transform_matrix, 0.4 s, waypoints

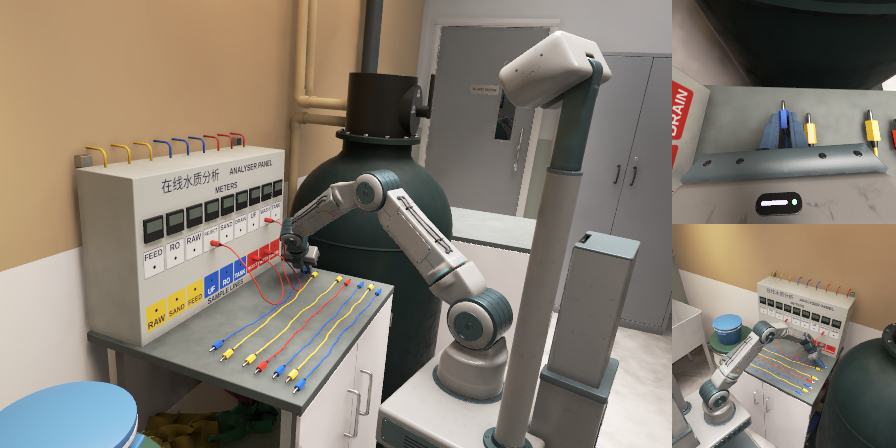R 715 -180 16, 23 -60 -77, -93 -37 2, 14. Base. Camera -225 942 605, 57 -77 -28, -79 -61 7
matrix: 0.296 -0.928 0.228 0.715 -0.708 -0.373 -0.600 -0.180 0.641 0.016 -0.767 0.016; gripper: 0.014
base: 0.000 0.000 0.000

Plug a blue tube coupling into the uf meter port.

matrix: 0.340 -0.903 0.263 0.691 -0.688 -0.430 -0.585 -0.182 0.641 0.018 -0.767 0.048; gripper: 0.000
